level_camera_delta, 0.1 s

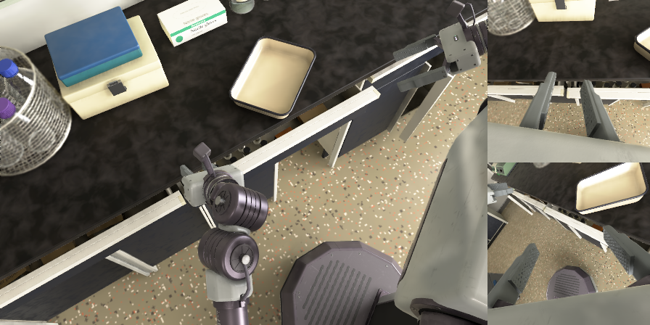R 312 652 528, -83 56 0, 17 25 95, 104. L -158 704 325, -51 60 62, 86 33 39, 38. Camera 1340, -6 90 43, 100 7 0

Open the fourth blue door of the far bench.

R502501496500500500500 L503499496508491495500
